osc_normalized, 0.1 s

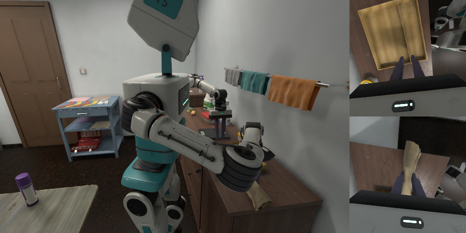R 453 -18 59, 13 6 -99, -91 -38 -14, 27. L 305 293 112, 7 -16 -98, -92 -39 0, 26. Base. Camera 291 -664 588, -26 90 -35, 96 27 -2

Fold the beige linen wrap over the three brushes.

[0.033, 0.014, 0.000, 0.019, -0.043, -0.012, 0.63, 0.000, 0.000, 0.000, 0.000, 0.000, 0.000, 0.59, 0.000, 0.000, 0.000]
